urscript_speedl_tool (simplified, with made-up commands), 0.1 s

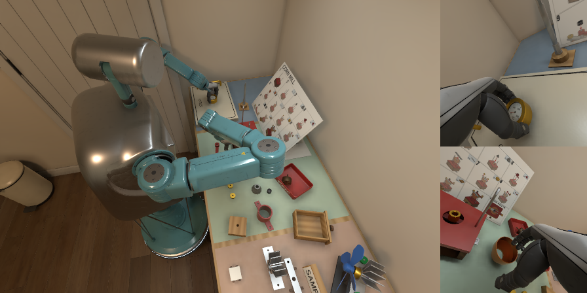R 46 758 515, 0 100 0, 98 0 -21, 72, tips 15 3 124, 21 90 125, 4 90 126. L -74 836 963, 0 100 0, -48 0 -88, 50, tips 16 -14 125, 21 -78 125, 3 -79 125. Base. Camera 1666, -3 81 59, 100 4 0

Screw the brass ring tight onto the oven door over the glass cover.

right: speedl(in_tool([0.000, 0.000, 0.000, 0.00, 0.00, 0.00]), a=5)
right: rq_move(65)
right: set_thumb([0.000, 0.000, 0.000])
right: set_index([0.000, 0.000, 0.000])
right: set_middle([0.000, 0.000, 0.000])
left: speedl(in_tool([-0.003, 0.007, 0.000, -0.01, -0.01, 1.53]), a=5)
left: rq_move(163)
left: set_thumb([0.000, 0.000, 0.000])
left: set_index([0.000, 0.000, 0.000])
left: set_middle([0.000, 0.000, 0.000])
set_base([0.000, 0.000, 0.00])
